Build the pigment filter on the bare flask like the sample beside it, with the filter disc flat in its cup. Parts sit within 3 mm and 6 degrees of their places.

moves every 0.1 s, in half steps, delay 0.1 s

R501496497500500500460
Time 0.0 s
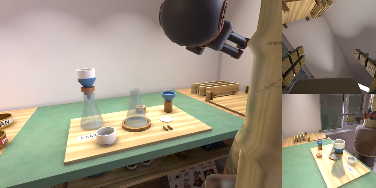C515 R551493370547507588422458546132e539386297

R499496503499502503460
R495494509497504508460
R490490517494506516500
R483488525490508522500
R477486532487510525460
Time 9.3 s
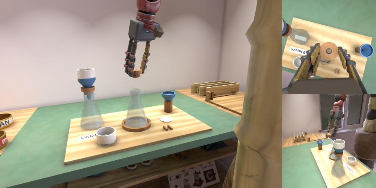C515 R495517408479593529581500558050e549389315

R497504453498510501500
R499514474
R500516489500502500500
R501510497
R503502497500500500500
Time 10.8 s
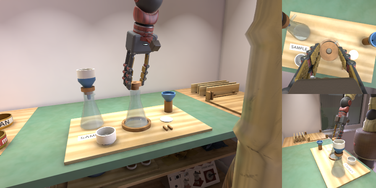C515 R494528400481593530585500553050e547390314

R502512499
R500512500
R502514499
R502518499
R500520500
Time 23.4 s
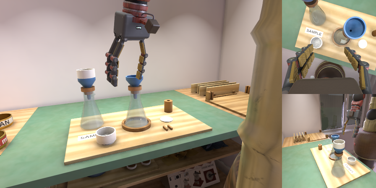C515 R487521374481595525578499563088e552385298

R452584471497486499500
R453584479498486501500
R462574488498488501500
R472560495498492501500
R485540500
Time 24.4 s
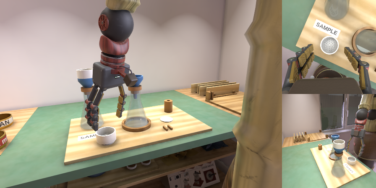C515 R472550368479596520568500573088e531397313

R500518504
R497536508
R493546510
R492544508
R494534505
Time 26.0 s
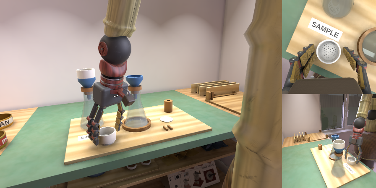C515 R470564371480596520568500573075e523406321

hold
hold
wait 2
R501486497
R501472497
R502448499501502502500
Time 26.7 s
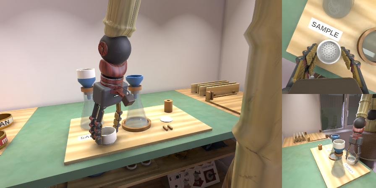C515 R470562371479596520568500573065e524405320

R504428500500504500500
R508408503500508500500
R510396507500510500500
R515390513500510500500
R518390521500512500500
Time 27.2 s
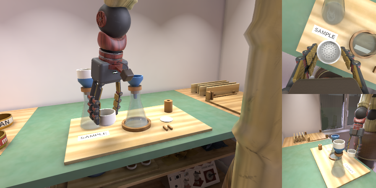C515 R471544372480596521572500569065e533396312

R523392527499512498500
R527394532499512498500
R532398538500512500500
R538404546500512500500
R544412555500510500500
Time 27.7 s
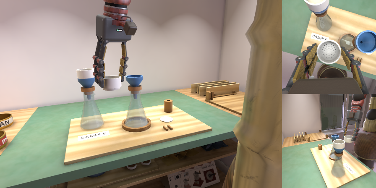C515 R477517380482596523579500562065e547387303

R549422561499510498500
R553440564501510497500
R553462564502510499500
R543488553502508499500
R531510536502506499500
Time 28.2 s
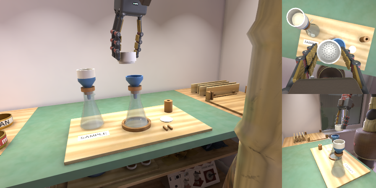C515 R491500397484596524584501554065e553384303

R516520517502504499500
R508516503
R503506497
R503500497
hold
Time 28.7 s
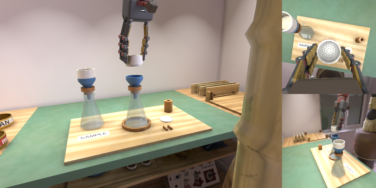C515 R493504400485596525585500552065e552385305

hold
Re490496513
hold
hold
R501506497
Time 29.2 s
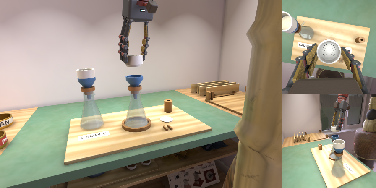C515 R493504401485596525585500552065e552385305

R503518497500500500500
R503530497
R502532499
R502528499
R502520499
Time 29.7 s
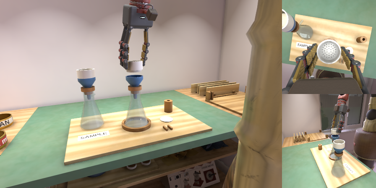C515 R493511401485596525585500552065e550386309

R503514497
R503512497
R501508497
R502506499
R502502499
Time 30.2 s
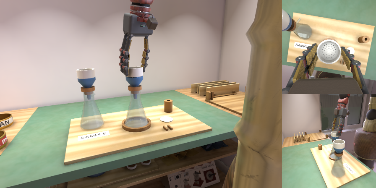C515 R493515400485596525585500552065e549387310

hold
hold
hold
R503500497500500500517
hold
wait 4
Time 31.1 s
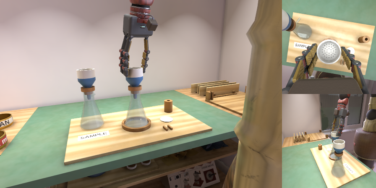C515 R493516400485596525585500552072e549387311

hold
hold
R503492497
R506482493
R507466490500500500488
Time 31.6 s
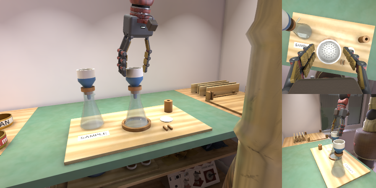C515 R494515400485596525585500552082e550387310

R509442490
R508424488
R505416491
R505422496
R511436504497502499500
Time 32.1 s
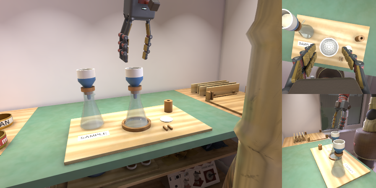C515 R495499398485596525585500552070e555383301

R521460508495504498500
R547486521492506497500
R573508531491508495500
R586534536489510494500
R586552536488512492500
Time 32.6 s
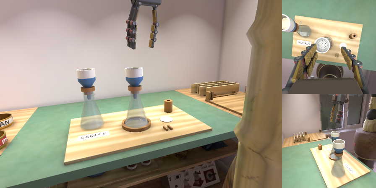C515 R504493402488597520587501548070e556383303

R575572530488512492500
R562584525488512492500
R548594518488512492500
R534600513488512492500
R523606507488512492500
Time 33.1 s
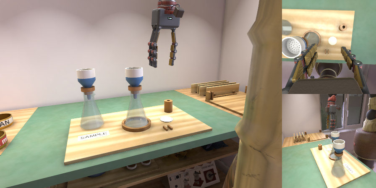C515 R522513410495599509592501539070e555389319

R514608502490512493500
R509606500494508496500
R504598498497504497500
R503586497
R501568497
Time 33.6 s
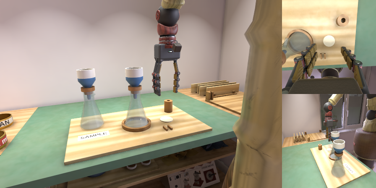C515 R525544411500600499595500531070e549403340

R501546497
R501526497
R501510497
hold
hold
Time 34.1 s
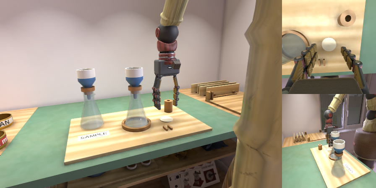C515 R525554411500600500595500531070e547406343

hold
R502506499
R504518498
R503536497
R503546497
R501546497
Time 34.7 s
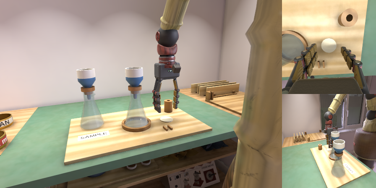C515 R525558411500600500595500531070e547408346

R501538497
R502526499
R504516498
R502506499
hold
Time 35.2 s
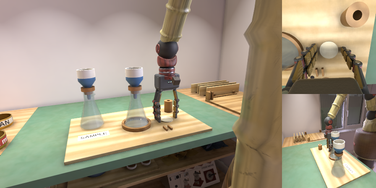C515 R525568411500600500595500531070e545414350

hold
R501496497500502500482
hold
hold
hold
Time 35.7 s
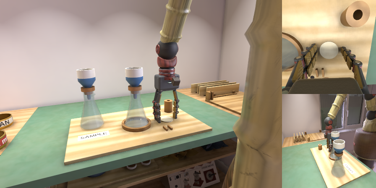C515 R525568411500600500595500530068e545414351

R504498498
hold
hold
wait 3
R504488498
R504474498
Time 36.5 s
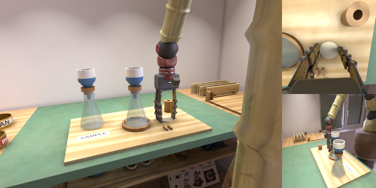C515 R525568411500600500595500530054e545414351

R502450499503496501500
R499430498500494500500
R497410499500494500500
R496398500500494500500
R492390501500492500500
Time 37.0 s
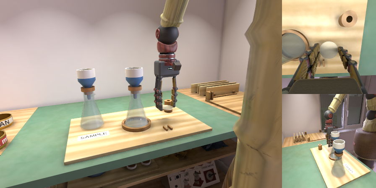C515 R525552411500600501594500534054e547406343

R488388503500492500500
R483390505499492498500
R478392505497492499500
R469394505498492501500
R465394505500492500500
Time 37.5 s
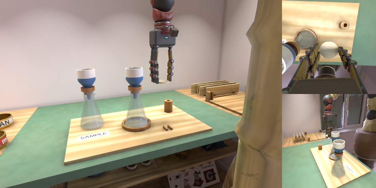C515 R520524413500600500591500541054e550396331

R454398501500492500500
R445404494500492500500
R435416483498492501500
R430428470498492501500
R434448455500492500500
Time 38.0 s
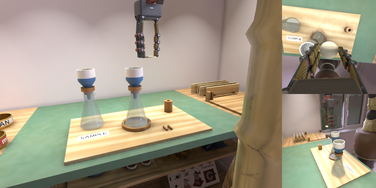C515 R504498411500600500588500548054e547390322

R443466445500492500500
R459488448
R475504459498496501500
R490516478
R499516492
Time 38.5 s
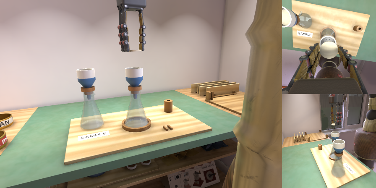C515 R493495401501600500585499552054e545388317

R504510498
hold
R503496497501500502500
hold
hold
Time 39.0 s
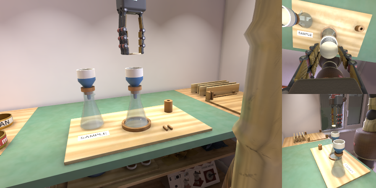C515 R493498401500600500585500552054e545389317

R502508499
R500520500
R501536497
R501540497
R503536497
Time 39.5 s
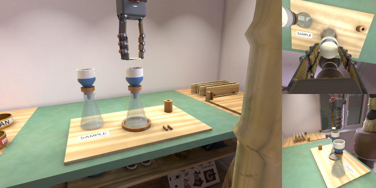C515 R493504401500600500585500552054e544390318

R504526498
R502518499
R501510497
R501502497
hold
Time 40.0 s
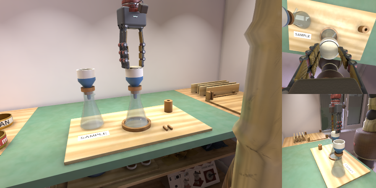C515 R493510401500600500585500552054e543392321

hold
R503496497500500500509
hold
hold
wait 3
R502490499
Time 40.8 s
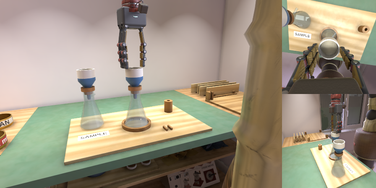C515 R493510401500600500585500552063e543392321

R502478499503500501500
R503460497510500507527
R504444494519500513500
R507434490528500518500
R508432488530500519500
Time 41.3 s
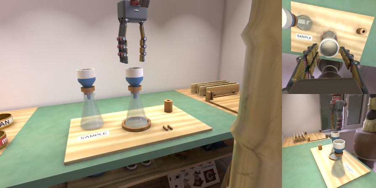C515 R493502401494599510585500552063e549386310

R508442488524500515500
R508460492516500511500
R505478496510500507500
Re502492499
hold
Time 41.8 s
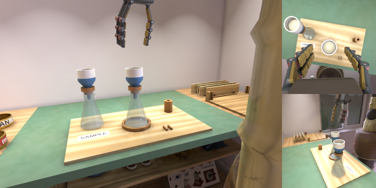C515 R494491399484595526585500552090e556383299

hold
hold
hold
hold
hold
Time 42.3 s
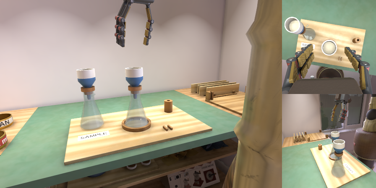C515 R494491399484595527585500552090e556382298

hold
hold
hold
hold
hold
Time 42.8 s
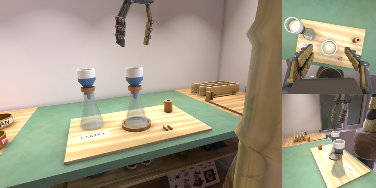C515 R494491399484595527585500552090e556382298

hold
hold
hold
hold
hold
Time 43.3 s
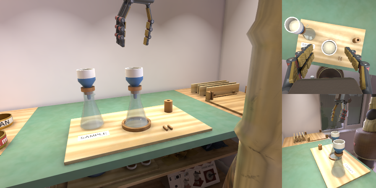C515 R494491399484595527585500552090e556382298

done
